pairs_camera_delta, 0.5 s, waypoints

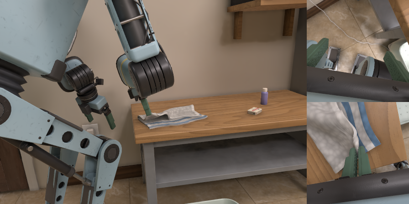R -21 40 928, 33 90 29, 3 30 -95, 5. L -203 77 893, 20 78 60, 83 18 -52, 110. Camera 822, -6 -95 -29

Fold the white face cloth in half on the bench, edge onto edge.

R: position x=+4 y=+18 z=-5 rotation rx=+0.2 ry=+0.8 rz=+0.3 grip=+2 | L: position x=+0 y=+0 z=+0 rotation rx=-0.1 ry=+0.5 rz=+0.0
